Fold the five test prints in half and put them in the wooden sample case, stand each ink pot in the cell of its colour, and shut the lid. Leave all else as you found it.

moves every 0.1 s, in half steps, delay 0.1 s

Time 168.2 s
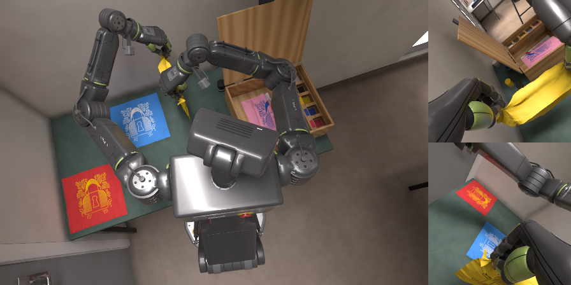C571 R467714369500600500406500467000t515538622i521546624m505544624r487547621l472549610e555699377 L449712410499600500406499467000t516439617i521435624m504444623r488440622l472438609e401699344

B496494500
B489483500
R510498495 B481471501
L517492491 B475462501
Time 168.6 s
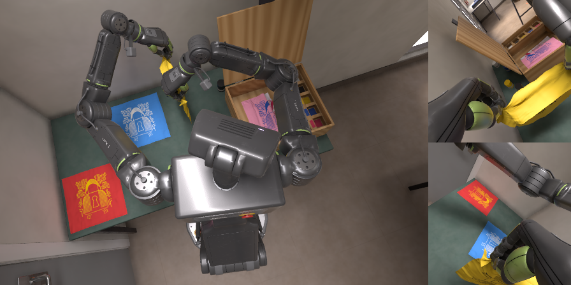C571 R473714366501600500406500466000t515538622i521546624m504544624r487547621l472549610e563699374 L455713407500600500406500467000t516439617i521435624m504444623r488440622l472438609e408699341

R515494492 B470455500
B467451500
B466449500
B467451501
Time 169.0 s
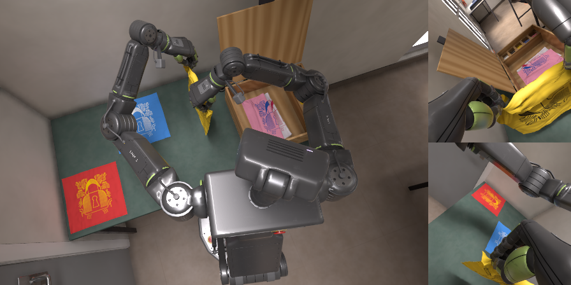C571 R498714354500600500406500466000t515539622i521546624m504544624r487547621l472549610e585699363 L480712395499600500406499467000t516439617i521435624m504444623r488440622l472438609e431699329

B471456501
B476464500
B482474500
B490485500
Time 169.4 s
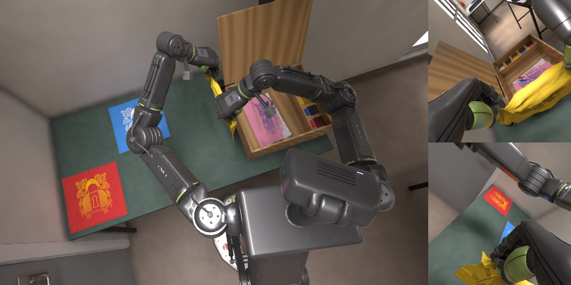C571 R514714346499600500406499466000t515539622i521546624m504544624r487547621l472549610e599699355 L496712386499600500406499467000t516439617i521435624m504444623r488440622l472438609e446699322

B497492500
B502488500
R498500499501502498500 B506475500
B508460500
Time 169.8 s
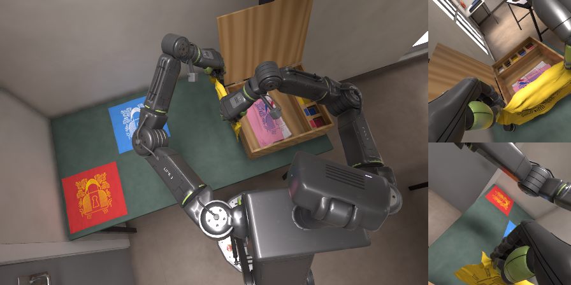C571 R518714346501600500406501467000t515539622i521546624m504544624r487547621l472549610e608699355 L500713387500600500406500467000t516439617i521435624m504444623r488440622l472438609e455699321

R525494499 B509450500
B509447499
B508451499
B506462500
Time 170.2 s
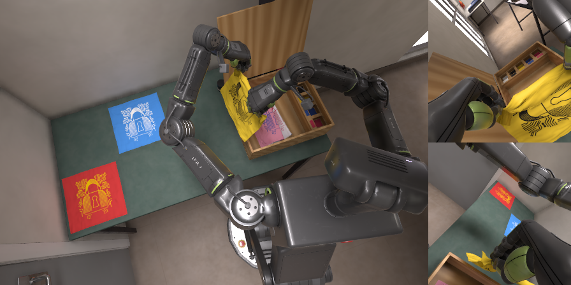C571 R545714354499600500405500467000t515539622i521546624m504544624r487547621l472549610e630699362 L527712395498600500406498467000t516439617i521435624m504444623r488440622l472438609e477699329

B504476501
hold
hold
hold
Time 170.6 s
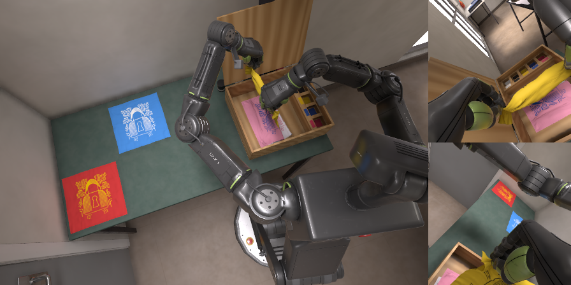C571 R548714355500600500406500467000t515539622i521546624m504544624r487547621l472549609e635699363 L530712396499600500406499467000t516439617i521435624m504444623r488440622l472438609e482699329

hold
hold
hold
hold
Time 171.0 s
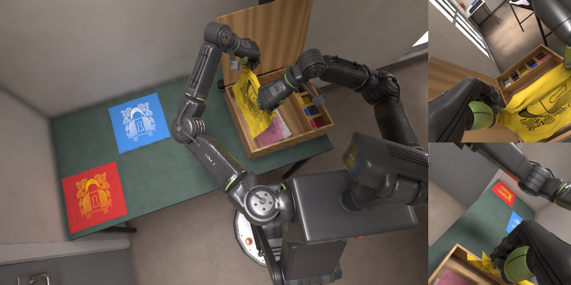C571 R548714355500600500406500467000t515539622i521546624m504544624r487547621l472549609e636699363 L530712396499600500406499467000t516439617i521435624m504444623r488440622l472438609e482699330

hold
R497498495
hold
hold
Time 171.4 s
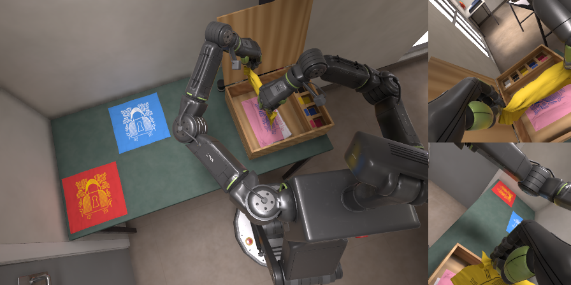C571 R548714355500600500406501467000t515539622i521546624m504544624r487547621l472549610e635699363 L529712396499600500406499467000t516439617i521435624m504444623r488440622l472438609e482699330

hold
hold
hold
hold
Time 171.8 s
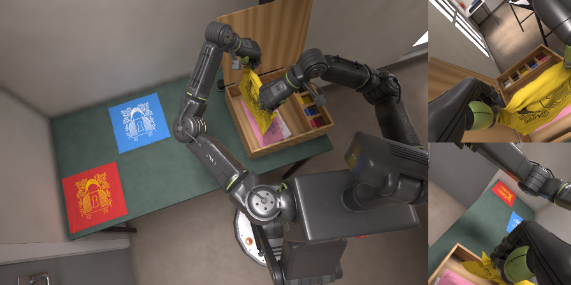C571 R548714355500600500406500467000t515539622i521546624m504544624r487547621l472549609e635699363 L530712396499600500406499467000t516439617i521435624m504444623r488440622l472438609e482699330

hold
hold
hold
hold
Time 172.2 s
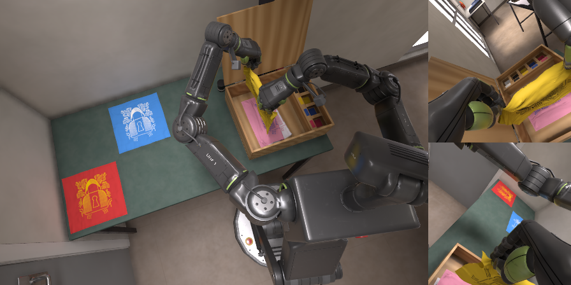C571 R548714355500600500406501467000t515539622i521546624m504544624r487547621l472549609e635699363 L530712396499600500406499467000t516439617i521435624m504444623r488440622l472438609e482699330

hold
hold
R504502499 L504504499
R504508499 L506512500
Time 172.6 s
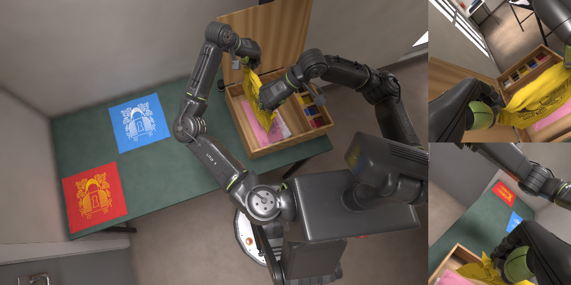C571 R548714355500600500406500467000t515539622i521546624m504544624r487547621l472549610e635699363 L530712396499600500406499467000t516439617i521435624m504444623r488440622l472438609e482699330

R506516500 L508520500
R508522500 L508526500
R510528501 L511534499
R510532501 L511540499
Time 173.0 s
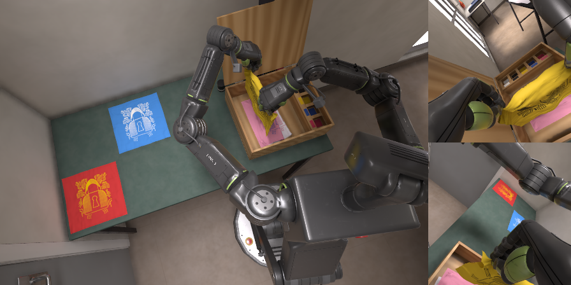C571 R549718355500600500406501467000t515539622i521546624m504544624r487547621l472549609e637701363 L531718396499600500406499467000t516439617i521435624m504444623r488440622l472438609e482701330

R510534501 L508540500
R508536500 L506540500
R504536499 L504540499
R504536499 L503542497
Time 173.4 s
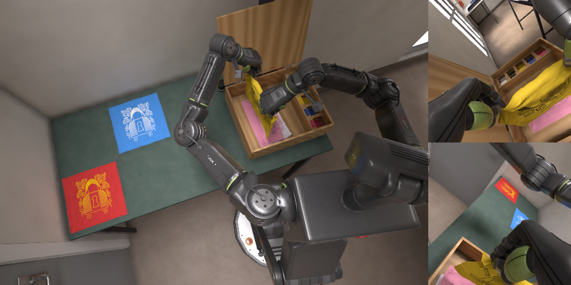C571 R550727356501600500406501467000t515539622i521546624m504544624r487547621l472549610e639707363 L532727397499600500406499467000t516439617i521435624m504444623r488440622l472438609e482706329

R502538499499498502500 L503542497
R502542499 L502542499
R503540497500500500500 L504540499
R506538500 L507538498
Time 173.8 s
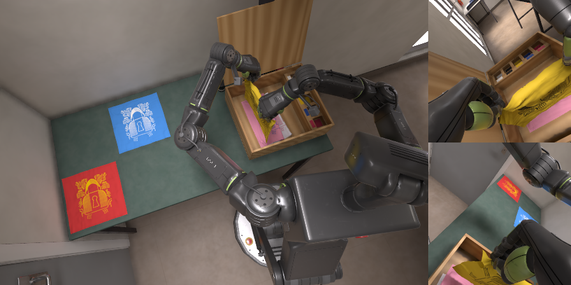C571 R550736356500600500406500466000t515539622i521546624m504544624r487547621l472549610e641712362 L532737397499600500406499467000t516439617i521435624m504444623r488440622l472438609e481711327

R514538502 L515536500
R524536505 L524534505
R529530509 L531530509501500498500e515510511
R533526510 L533528508
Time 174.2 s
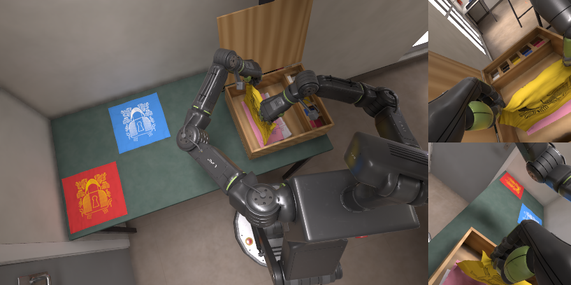C571 R553744357501600500406501467000t515539622i521546624m504544624r487547621l472549609e645718360 L535745398499600500406499467000t516439617i521435624m504444623r488440622l472438609e483716327

R535524509 L535524509
R535522509 L535522509
R534522510 L535522509
R534524510 L534522510
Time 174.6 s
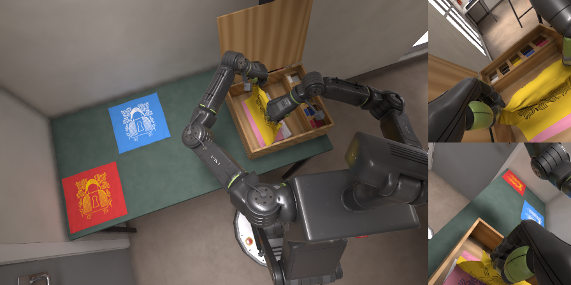C571 R561750360501600500406501467000t515539622i521546624m504544624r487547621l472549609e652721359 L543751401500600500406500467000t516439617i521435624m504444623r488440622l472438609e487718329

R534524510 L534524510
R533524510 L535524509
R533522510 L535524509
R533524510 L533524508
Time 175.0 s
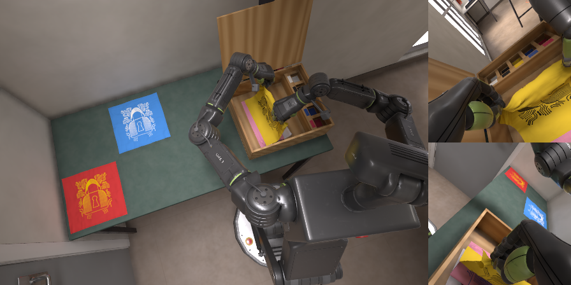C571 R569757363501600500406501467000t515539622i521546624m504544624r487547621l472549609e660725356 L551758404500600500406500467000t516439617i521435624m504444623r488440622l472438609e493721333

R533524510 L533524508
R533524510 L535524509
R533524510 L533524510
R533524510e529504488 L533524510
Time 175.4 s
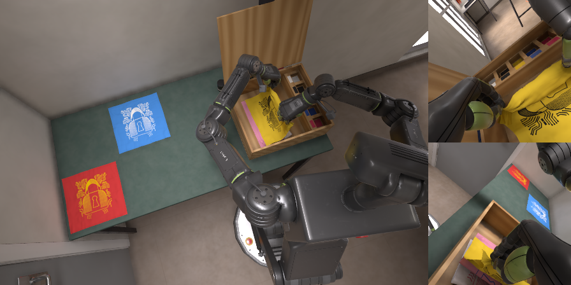C571 R576763365501600500406501467000t515539622i521546624m504544624r487547621l472549609e666727353 L558764406500600500406500467000t516439617i521435624m504444623r488440622l472438609e499723335

R533526510e527504487 L533524508
R533526510e525506487 L531524507
R527522508 L527522508
R523518507 L524518505
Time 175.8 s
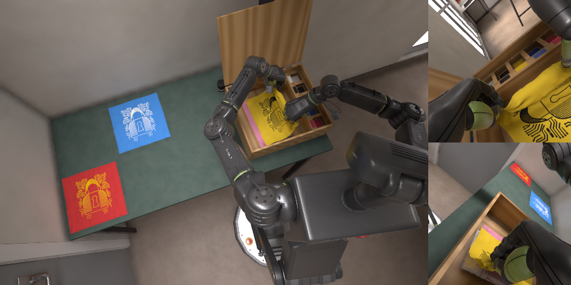C571 R583768368501600501406501467000t515539622i521546624m504544624r487547621l472549609e672728350 L565770408500600500406500467000t516439617i521435624m504444623r488440622l472438609e505725338

R517514505 L520514504
R512508502499500502500 L512508502
R506504500 L506502500
hold
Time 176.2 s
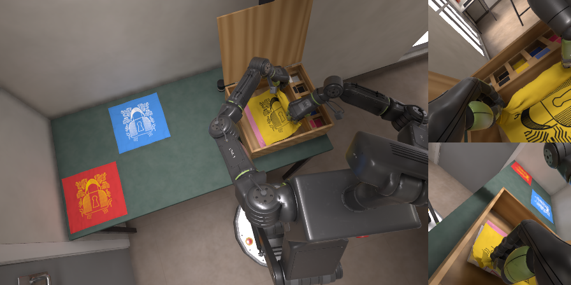C571 R586771369500600500406500467000t515539622i521546624m504544624r487547621l472549609e674729348 L568772409500600500406500467000t516439617i521435624m504444623r488440622l472438609e509726338

L499498498
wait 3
R499496498 L497496497
R497496497
hold
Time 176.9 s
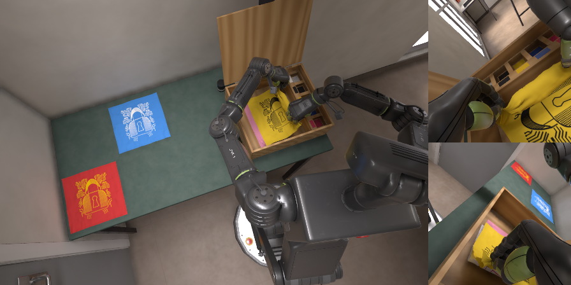C571 R586771369500600500406500467000t515539622i521546624m504544624r487547621l472549609e674729348 L568772409500600500406500467000t516439617i521435624m504444623r488440622l472438609e508726338

hold
hold
R497500497 L495500496
R493504496 L490502497
R488506492 L485504495
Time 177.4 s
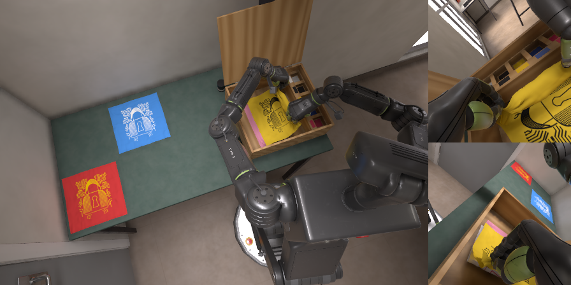C571 R585771368500600500406500467000t515539622i521546624m504544624r487547621l472549609e674730349 L567772409500600500406500467000t516439617i521435624m504444623r488440622l472438609e508726338

R483508488 L481504492
R479510487 L478508491
R478512489 L474510490499500502500
R476512489 L474510490
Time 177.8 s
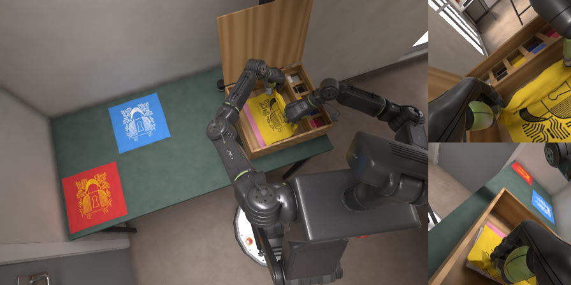C571 R582773367500600500406500467000t515539622i521546624m504544624r487547621l472549609e671731349 L563774409500600500406500467000t516439617i521435624m504444623r488440622l472438609e506727337

R474510488 L476510489
R476512489 L476510489
R476512489 L478510489
R476514489 L478512491
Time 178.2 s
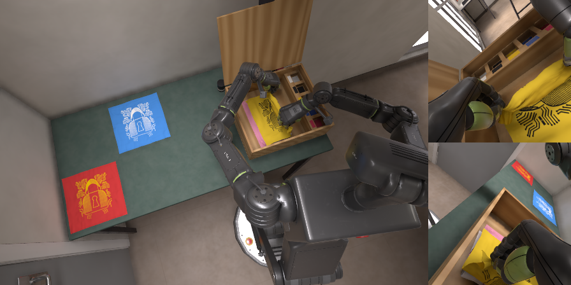C571 R576777365500600500406500467000t515539622i521546624m504544624r487547621l472549609e666734350 L557777406499600500406499467000t516439617i521435624m504444623r488440622l472438609e501729334

R474514488 L480514492e486502490
R476514489 L480514490e488502492
R478514489 L478512489e488504490
R478514489 L480514490
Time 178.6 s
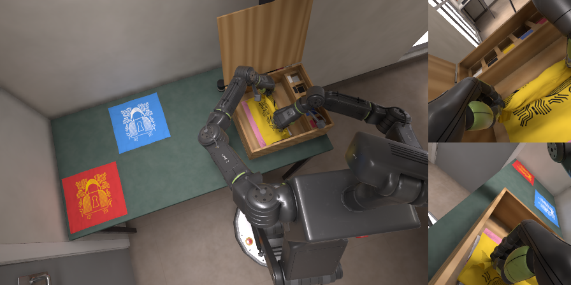C571 R571780363500600500406500467000t515539622i521546624m504544624r487547621l472549609e662736350 L552780405499600500406499467000t516439617i521435624m504444623r488440622l472438609e498730331

R478516489 L480516490
R480518492 L481516492
R481518492 L483516493
R484520491 L486518492
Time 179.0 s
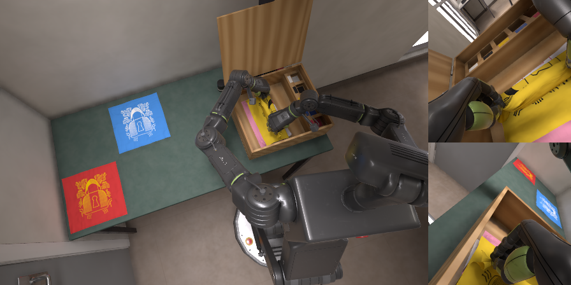C571 R566785361500600500406500467000t515539622i521546624m504544624r487547621l472549609e657738349 L548784403499600500406499467000t516439617i521435624m504444623r488440622l472438609e496731329

R486524492 L488518492
R489522495 L491516495
R495518496 L495516496
R499514498 L499514498
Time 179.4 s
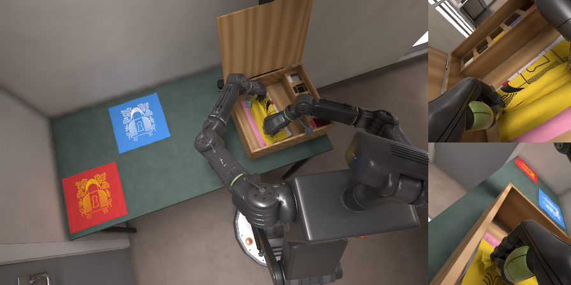C571 R563789360501600500406500467000t515539622i521546624m504544624r487547621l472549609e655740348 L545788402499600500406499467000t516439617i521435624m504444623r488440622l472438609e495733328

R499510498 L501510496
R501504498 L501504496
L501500498
hold
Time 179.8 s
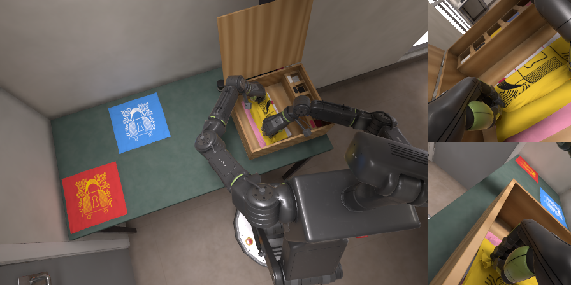C571 R562792360500600500406500467000t515539622i521546624m504544624r487547621l472549610e654741348 L545791402499600500406499467000t516439617i521435624m504444623r488440622l472438609e496734327

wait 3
L502496499
R502498499
hold
L502498499
hold
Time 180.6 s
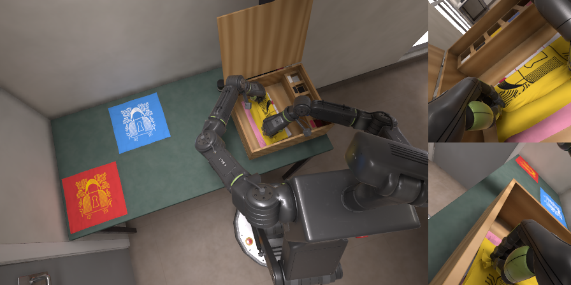C571 R563792360500600500406500467000t515539622i521546624m504544624r487547621l472549609e655741348 L545791402499600500406499467000t516439617i521435624m504444623r488440622l472438609e496734328

hold
R502498499
R504498499 L505496497
R506496500 L507496498
R508496500 L508496500
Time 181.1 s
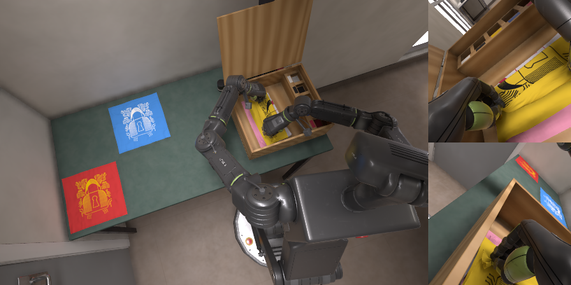C571 R563792360500600500406500467000t515539622i521546624m504544624r487547621l472549609e655741348 L546791402499600500406499467000t516439617i521435624m504444623r488440622l472438609e496734328

R508498500 L508496500501500498500
R508498500 L506496500
R506498500 L504496499
R504496499 L504496499
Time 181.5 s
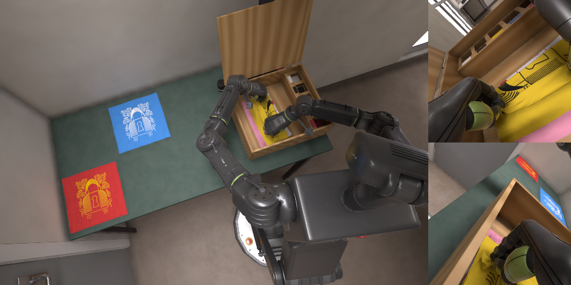C571 R565792361500600500406500467000t515539622i521546624m504544624r487547621l472549609e656741348 L547790403500600500406500467000t516439617i521435624m504444623r488440622l472438609e497734328

hold
R502498499
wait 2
Rt503525489i497483491
Rt502517493i499494497m500500498r500505501l499505500 Lt502497497i500511497m501500500r500499500l500499500
Rt501501500i500509501m499514502r500510500l500510501 Lt500518505i500503500m500494502r500495500l500495500
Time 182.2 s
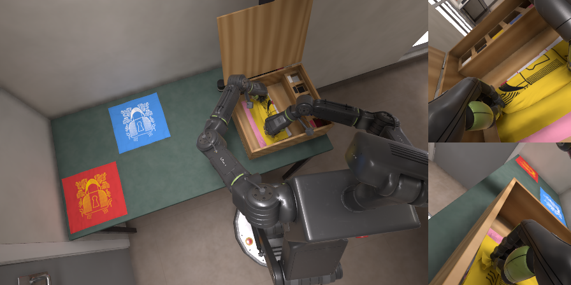C571 R565792361500600500406500467000t515539622i521546624m504545624r487547622l472549609e657741348 L547790403500600500406500467000t516439617i521435624m504444623r488440622l472438609e497734328

Rt500487503i500517501m500519502r499522502l499518500 Lt500528506i500498501m500490502r500493500l500493500
Rt500484503i499518501m500515500r500517501l500515500 Lt499534507i499496501m500489502
Rm500512500r500510499l501508499 Lt499524504
Rt500495501i500507500r501503498l501505499 Lt499511501
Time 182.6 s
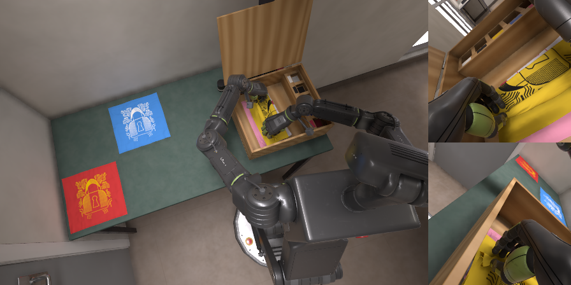C571 R565792361500600500406500467015t515531624i521561625m504561626r487565623l472565610e657741348 L547790403500600500406500467014t516463623i521435625m504435625r488433622l472431609e497734328

hold
Rm500501500r500501500
hold
hold
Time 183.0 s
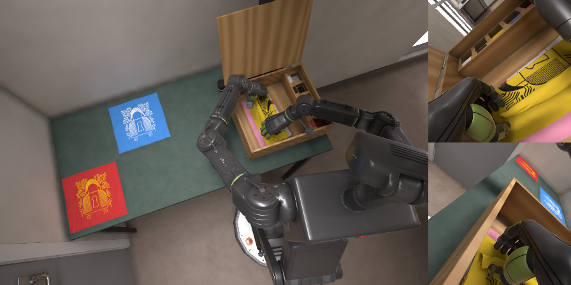C571 R565792361500600500406500467026t515526625i521568625m504567625r487568621l473570609e656741348 L547790403500600500406500467027t515474624i521433625m504433625r488432622l472431609e497734328

R499498498
L499498496
R499498496
hold
L501496498
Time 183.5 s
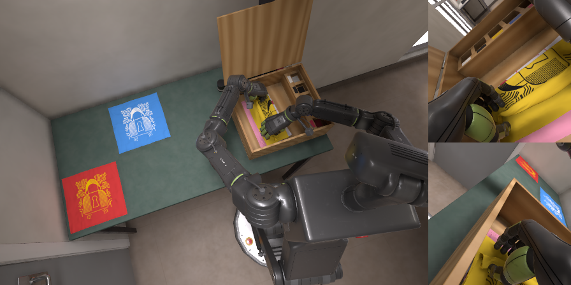C571 R564792360500600500406500467026t515526625i521568625m504567625r487568621l473570609e656741348 L547790403500600500406500467027t515474624i521433625m504432625r488432622l472431609e497734328

R501498498500502500500
L499496498
R499498498 L499498498502498501500
hold
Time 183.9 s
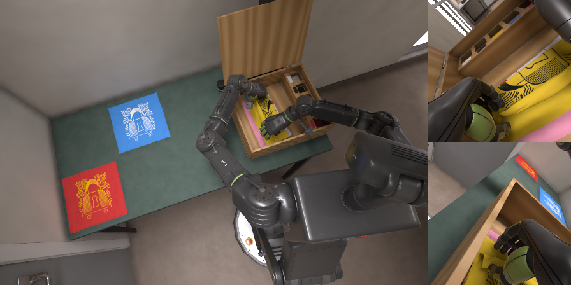C571 R564792360500600500405500468026t515526625i521568625m504567625r487568621l473570609e656741347 L547790403500600500406500466027t515474624i521433625m504432625r488432622l472431609e496734328

hold
R501498498
L501496498
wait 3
L503498497
R502500499 L503500497
R502502499 L504502495
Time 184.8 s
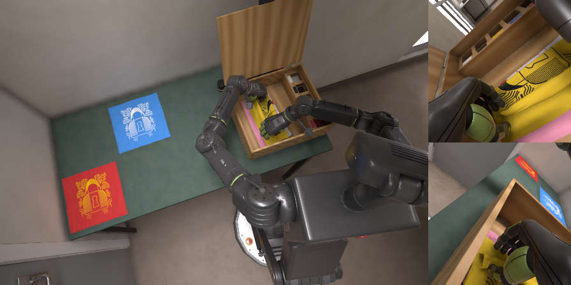C571 R564792360501600500405500467026t515526625i521568625m504567625r487568621l473570609e656741348 L547790403500600501406500466027t515474624i521433625m504432625r488432622l472431609e496734328

R502504501 L504504495498502501500
R502504501502498501500 L504504495
R502504501 L506502495
R502504501 L504502495
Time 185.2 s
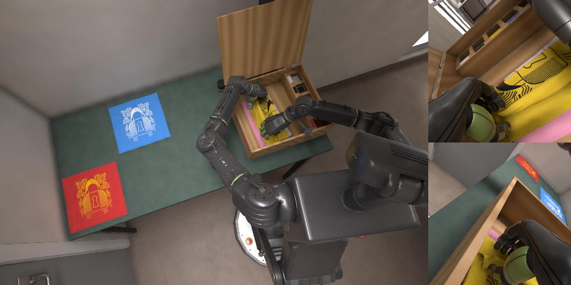C571 R564793361500600501406500467026t515526625i521568625m504567625r487568621l473570609e656741347 L547791402499600499406499467027t515474624i521433625m504432625r488432622l472431609e497734328

L504500495
hold
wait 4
Rt500507500i500495500m500495500r500495500l500495500 Lt500496500i500504500m500504500r500505500l501506500
hold
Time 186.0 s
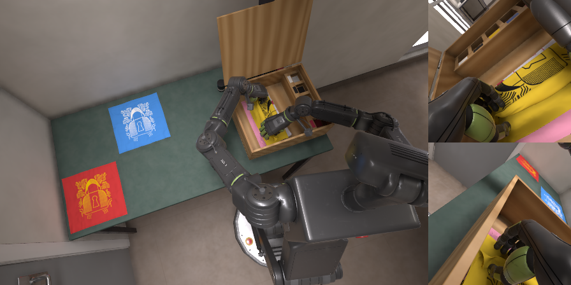C571 R564794361500600501406501467026t515526625i521568625m504567625r487568621l473569609e656742347 L548792402499600499406499467027t515474624i521433625m504433625r488433622l472431609e497735328

Ri500495500m500495500r500495500l500495500 Li500505500m500504500r500505500
Rt500506500i500494500m500494500r500495500l500496500 Lt500497500i500505500m500504500r500505500l500506500
Rt500506500i500495500m500495500r500495500l500496500 Lt500497500i500505500m500504500r500505500l500505500
Rt499506500i500494500m500494500r500495500l500496500 Li500505500m500504500r500505500l500505500
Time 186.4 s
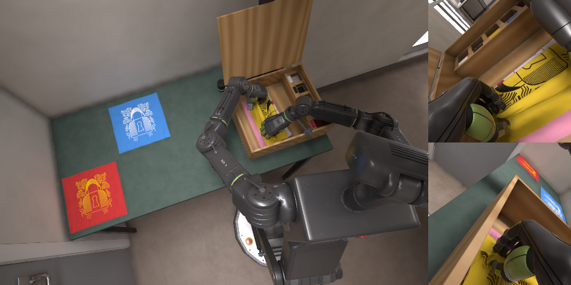C571 R564794361500600501406501467011t515534625i521561626m504560626r487561622l472563609e656742347 L548792402499600499406499467016t515469624i521439625m504438625r488439622l473439609e497735328

Rt499506500i500494500m500494500r500495500l500496500 Lt500497500i500505500m500505500r500505500l500506500
Rt500506500i500494500m500494500r500495500l500496500 Lt500497500i500505500m500505500r500505500l500506500
Rt500507499i500494499m500494499r500495500l500496500 Lt500496500i500505500m500505500r500505500l500506500
Rt500506499i500493499m500494499r500495500l500495500 Lt500496500i500506500m500505500r500505500l500506500
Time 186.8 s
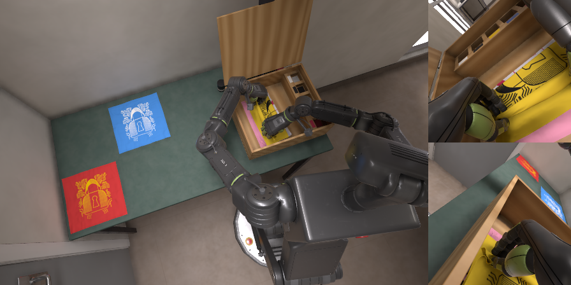C571 R564794361500600501406501467000t515540625i522555626m504554626r487556622l472559609e656742347 L548792402499600499406499467008t515466624i521444626m504443625r488445622l472445610e497735328

Rt500506499m500494499r500495500l500495500 Lt500496500i500506499m500505500r500505500
Rt500502499i499493498r500495500l500495500 Lt500496500i500506498m500505500r500505500
Rt502516495i498491497m501495498r500495500l500494500 Lt500496500i500505499m500505500
Rt503530487i498485493m501492495 Lt500495500m500505500
